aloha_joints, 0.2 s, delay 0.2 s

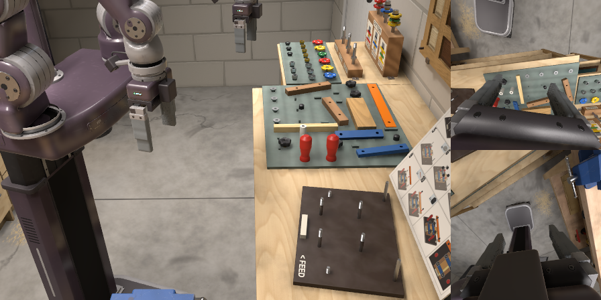R joints -11 1 15 128 0 36 11, 320 -144 1162, 0 0 -100, 0 -100 0, 94. L joints 43 22 4 115 0 39 -43, 321 428 1146, 0 0 -100, 0 100 0, 94. Torso joints 857. Base. Camera 743 -844 1630, -31 78 -54, 94 34 -4
[0.750, 0.382, 0.067, 2.007, 0.000, 0.687, -0.750, 1.00, -0.189, 0.010, 0.254, 2.242, -0.001, 0.637, 0.190, 1.00, 0.857, 0.000, 0.000, 0.000]

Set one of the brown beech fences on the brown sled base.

[0.751, 0.384, 0.066, 2.005, 0.000, 0.688, -0.751, 1.00, -0.191, 0.011, 0.254, 2.241, -0.002, 0.637, 0.192, 1.00, 0.857, 0.020, 0.081, -0.056]
